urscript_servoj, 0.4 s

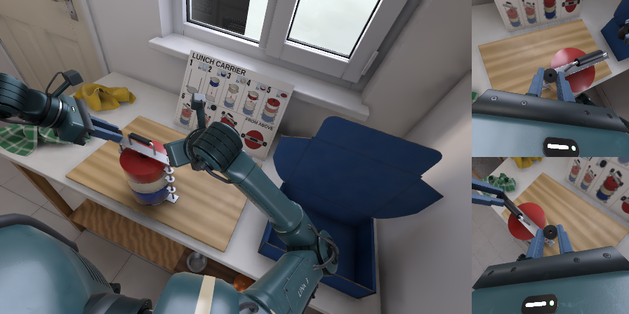R joints 51 38 -35 135 -122 93 30, 425 -91 993, 54 46 -70, 64 -77 0, 26. L joints 118 55 -116 128 -105 39 36, 450 98 966, 48 -51 -71, -73 -68 -1, 25. Torso joints 315. Base. Camera 74 -215 1387, 67 -1 -74, 15 -98 14
servoj([0.8927, 0.6576, -0.6046, 2.3612, -2.1233, 1.6199, 0.5265]) # right
rq_move(195) # right
servoj([2.0582, 0.9523, -2.0316, 2.2421, -1.8316, 0.6723, 0.6283]) # left
rq_move(197) # left
set_torso([0.315])
set_base([0.000, 0.000, 0.0000])

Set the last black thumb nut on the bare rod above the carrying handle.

servoj([0.8548, 0.6587, -0.6083, 2.4461, -2.1044, 1.6163, 0.5340]) # right
rq_move(218) # right
servoj([2.0586, 0.9524, -2.0312, 2.2406, -1.8197, 0.6703, 0.6214]) # left
rq_move(214) # left
